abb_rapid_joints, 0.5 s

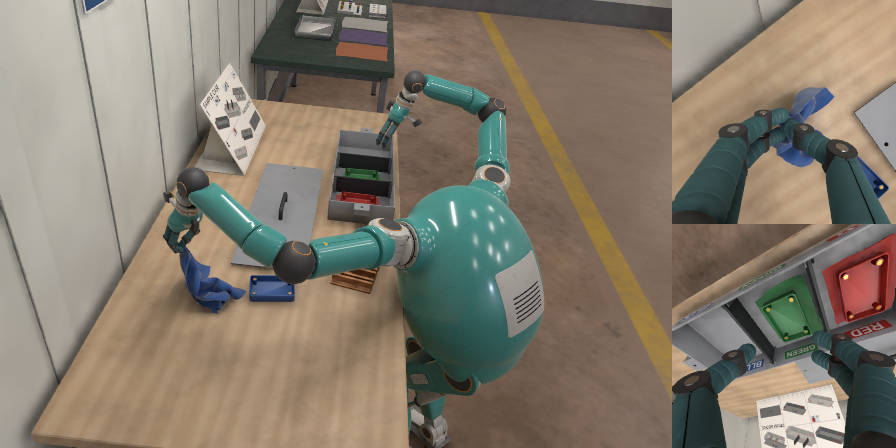R joints 134 83 -71 108 106 -92 -54, 519 -218 205, 27 10 -96, -37 93 0, 59, tips 0 -39 145, 12 37 146, -12 38 147. L joints 118 122 -76 83 -75 87 -96, 442 631 175, 33 4 -94, 7 -100 -2, 0, tips 0 6 145, 12 -3 148, -12 -5 146. Torso joints 337. Base. Camera -617 1150 1087, 57 -58 -58, -67 -74 8
T_ROB_R: MoveAbsJ [134.1,83.5,-71.5,107.7,105.5,-92.2,-54.4], vmax, fine, tool0;
T_ROB_R: g_MoveTo 59.1;
T_ROB_R: Set_thumb [0.0,-38.7,145.2];
T_ROB_R: Set_index [11.5,37.4,146.4];
T_ROB_R: Set_middle [-11.5,37.6,146.6];
T_ROB_L: MoveAbsJ [118.4,122.2,-76.3,83.0,-75.5,86.6,-95.7], vmax, fine, tool0;
T_ROB_L: g_MoveTo 0.0;
T_ROB_L: Set_thumb [0.0,6.4,145.0];
T_ROB_L: Set_index [11.5,-3.4,147.7];
T_ROB_L: Set_middle [-11.5,-4.7,146.5];
Set_torso [337.0];
Set_base [0.0,0.0,0.0];

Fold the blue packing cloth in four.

T_ROB_R: MoveAbsJ [131.8,86.8,-69.9,114.2,99.1,-83.0,-50.8], vmax, fine, tool0;
T_ROB_R: g_MoveTo 59.6;
T_ROB_R: Set_thumb [0.0,-38.5,145.3];
T_ROB_R: Set_index [11.5,37.8,146.5];
T_ROB_R: Set_middle [-11.5,37.4,146.7];
T_ROB_L: MoveAbsJ [119.2,133.3,-71.7,95.5,-78.3,82.7,-82.6], vmax, fine, tool0;
T_ROB_L: Set_thumb [0.0,-21.7,126.8];
T_ROB_L: Set_index [11.5,22.2,132.9];
T_ROB_L: Set_middle [-11.5,17.4,133.7];
